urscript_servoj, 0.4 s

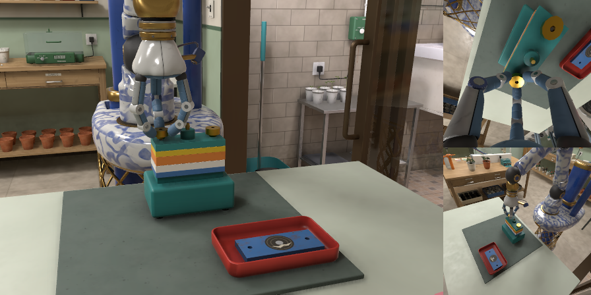R joints 8 12 3 112 -1 55 -3, 454 -32 161, 0 0 -100, 100 -2 0, 23, tips 0 -19 147, 17 10 147, -18 10 147. Torso joints 545. Base. Camera 1204 -159 365, -91 29 -30, 30 95 1
servoj([0.1312, 0.2161, 0.0538, 1.9565, -0.0099, 0.9680, -0.0549])
rq_move(213)
set_thumb([0.000, -0.019, 0.147])
set_index([0.017, 0.010, 0.147])
set_middle([-0.018, 0.010, 0.147])
set_torso([0.545])
set_base([0.000, 0.000, 0.0000])

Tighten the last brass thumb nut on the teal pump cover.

servoj([0.0669, 0.2177, -0.0210, 1.9547, 0.0122, 0.9713, 0.6677])
rq_move(245)
set_thumb([0.000, -0.009, 0.142])
set_index([0.003, 0.002, 0.139])
set_middle([-0.004, 0.001, 0.140])
set_base([0.000, 0.000, 0.0004])
